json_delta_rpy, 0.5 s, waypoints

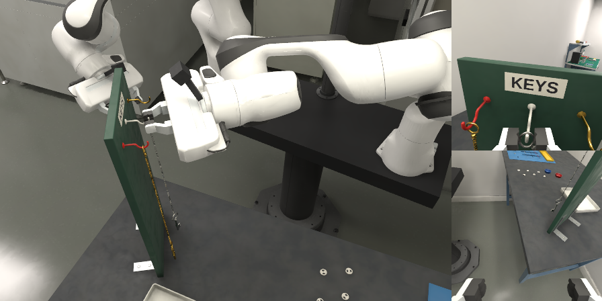R 555 -367 208, 17 83 -53, 98 -9 16, 80. L 736 -76 424, 72 -69 -1, -69 -72 7, 15. Camera 1088 317 877, -57 -38 -73, -52 85 -4

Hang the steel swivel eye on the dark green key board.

{"right": {"position": {"x": -0.3, "y": 0.0, "z": 0.1}}, "left": {"position": {"x": 0.1, "y": 0.4, "z": 0.2}, "rotation": {"roll": 0.0, "pitch": 0.0, "yaw": -0.3}, "grip": 0.42}}
